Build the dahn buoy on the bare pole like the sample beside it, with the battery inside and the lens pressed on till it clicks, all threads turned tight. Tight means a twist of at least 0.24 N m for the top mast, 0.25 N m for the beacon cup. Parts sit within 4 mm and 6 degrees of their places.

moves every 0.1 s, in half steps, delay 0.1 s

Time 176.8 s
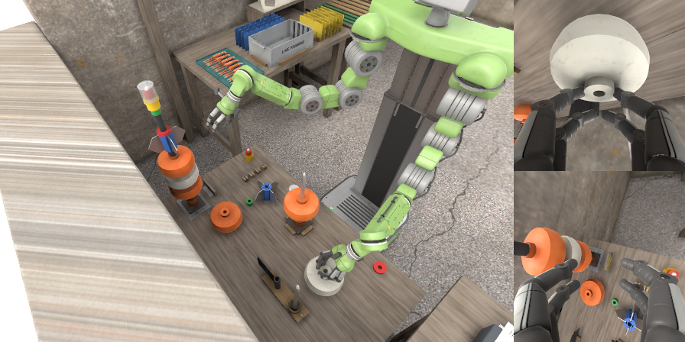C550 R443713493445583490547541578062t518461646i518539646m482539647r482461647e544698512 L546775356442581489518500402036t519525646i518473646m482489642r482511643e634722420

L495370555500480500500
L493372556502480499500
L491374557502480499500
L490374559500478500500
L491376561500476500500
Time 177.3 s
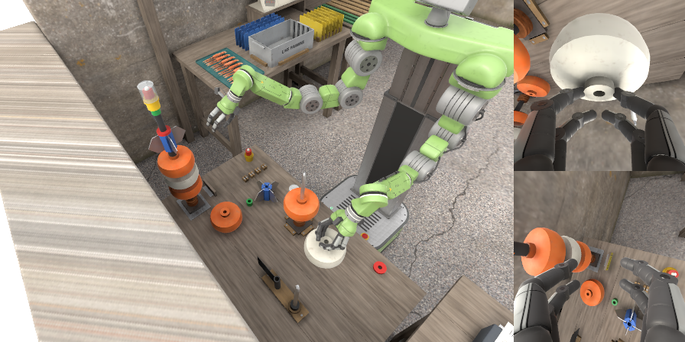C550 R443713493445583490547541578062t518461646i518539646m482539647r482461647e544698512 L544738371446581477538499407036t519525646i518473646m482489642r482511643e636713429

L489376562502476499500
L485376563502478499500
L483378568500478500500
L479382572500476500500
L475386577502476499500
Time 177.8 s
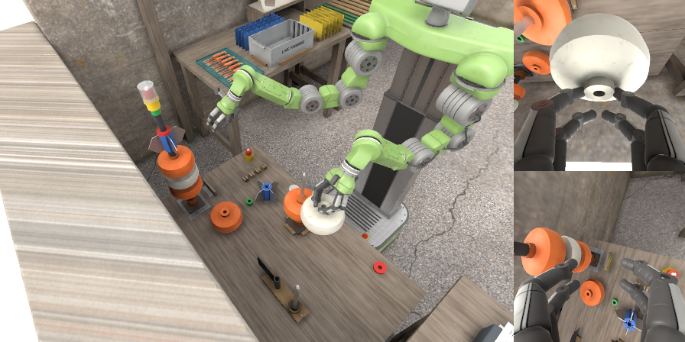C550 R443713493444583490547541578062t518461646i518539646m482539647r482461647e544698512 L541709386452581467555499417036t519525646i518473646m482489642r482511643e629702432

L473394582502478499500
L467416595500480500500
L464444605501480502500
L468484597501484502500
L477516577501488502500
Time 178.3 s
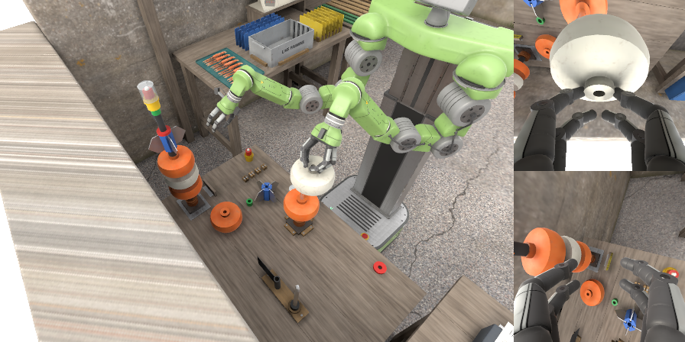C550 R443713493444583490547541578062t518461646i518539646m482539647r482461647e544698512 L532685410460581458571499430036t519525646i518473646m482489642r482511643e616685441

L490520542
L500508513
hold
hold
hold
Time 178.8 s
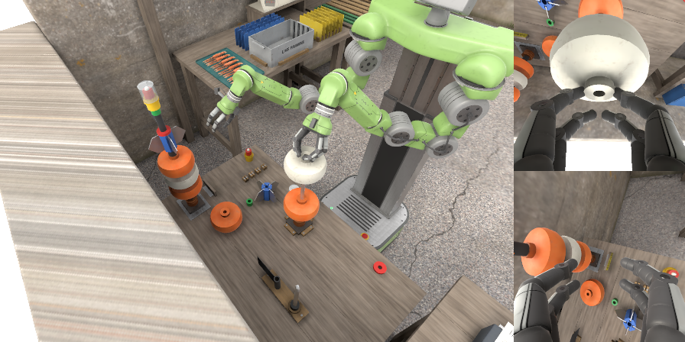C550 R443713493444583490547541578062t518461646i518539646m482539647r482461647e545698512 L529688421462581456575500434036t519525646i518473646m482489642r482511643e614684446

hold
hold
hold
hold
L506506498
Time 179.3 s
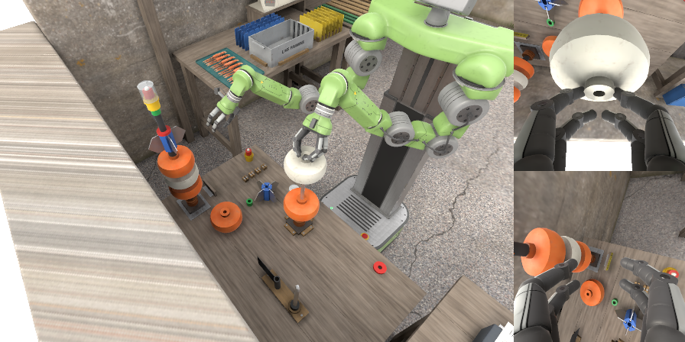C550 R443713493445583490547541578062t518461646i518539646m482539647r482461647e544698512 L529688421462581456575500434036t519525646i518473646m482489642r482511643e614684446

L506514498499500498500
L506520498
L504522500
L503528501
L503536501
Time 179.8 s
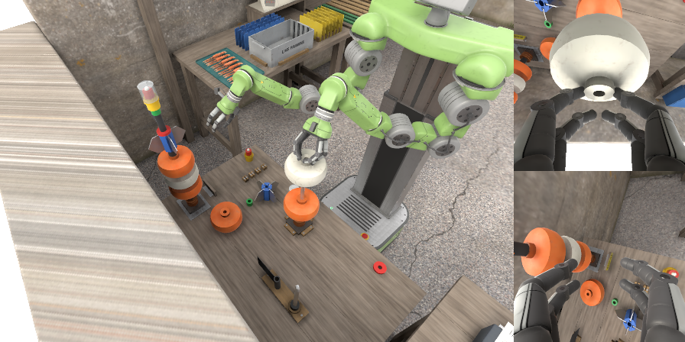C550 R443713493445583490547541578062t518461646i518539646m482539647r482461647e544698512 L529693421462581456575499434036t519525646i518473646m482489642r482511643e616688446

L504550499
L504566499
L504586499
L503602501
L504606500
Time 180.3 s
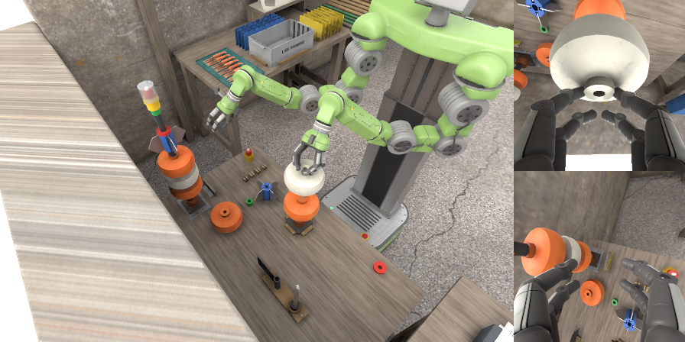C550 R443713493445583490547541578062t518461646i518539646m482539647r482461647e544698512 L529711420462582456575499434036t519525646i518473646m482489642r482511643e621699445

L504598500
L504574499
L504548500
L503522501
hold
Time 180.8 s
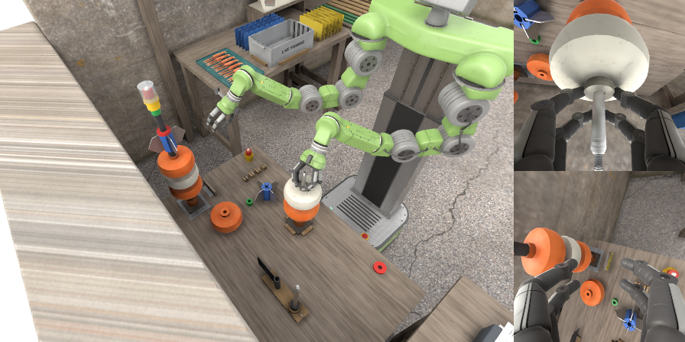C550 R443713493445583490547541578062t518461646i518539646m482539647r482461647e544698512 L529732421462581456575499434036t519525646i518473646m482489642r482511643e626707445

hold
hold
L504500499t500495499i500508498
L504504499t500501500i500501500
Li500499500m500499500r500501500
L503500501t500501500i500498500m500498500r500502500
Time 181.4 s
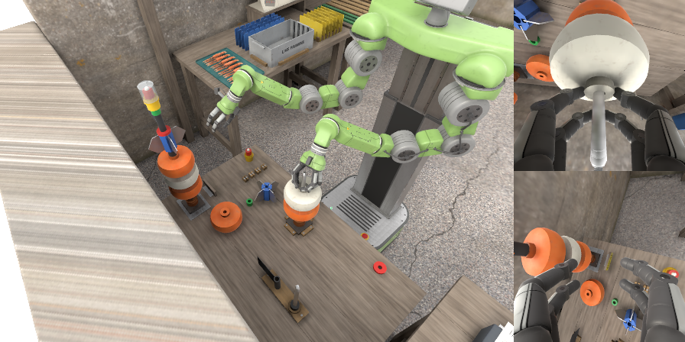C550 R443713493445583490547541578062t518461646i518539646m482539647r482461647e544698512 L529733420462581456575499434038t519527647i518473647m482489642r482511643e626707445

Lt500502500i500498500m500497500r500503500
Lt500503500i500497500m500496500r500504500
L502498499t500508500i500491500m500484503r500516503
L506494504i500489500m500482503r500518503
L524478523t500504500m500484503r500516503
